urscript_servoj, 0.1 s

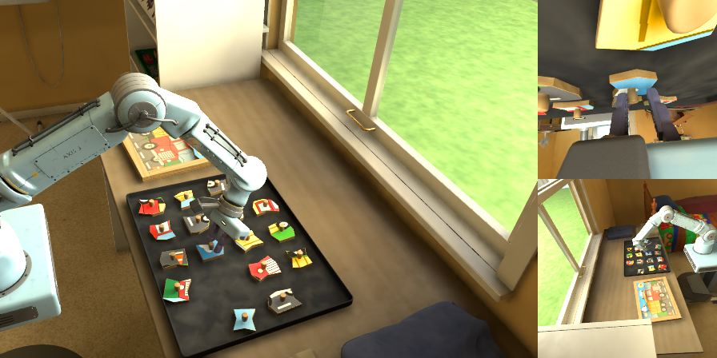R joints 2 55 -2 85 -33 84 -39, 551 -61 793, -51 -15 -85, 28 -96 -1, 25. Torso joints 469. Base. Camera 254 -912 1689, 37 70 -61, 91 -41 7
servoj([0.0315, 0.9627, -0.0393, 1.4878, -0.5762, 1.4578, -0.6794])
rq_move(166)
set_torso([0.469])
set_base([0.000, 0.000, 0.0000])

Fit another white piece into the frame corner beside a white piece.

rq_move(219)
